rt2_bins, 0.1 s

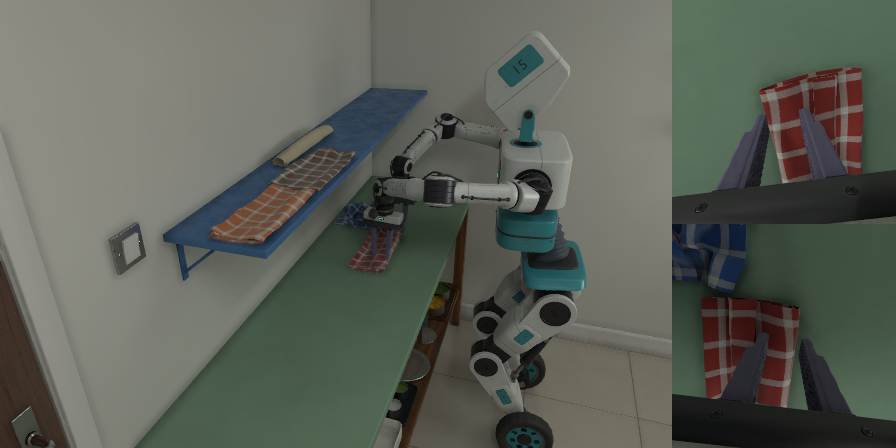R 498 -35 54, 6 0 -100, -99 11 -6, 37. L 520 179 54, 6 0 -100, 99 -11 6, 37. Base. Camera 207 1810 999, 25 -86 -44, -96 -26 -4

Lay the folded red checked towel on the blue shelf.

0 126 128 126 128 128 128 182 125 128 125 127 126 129 182 128 128 128
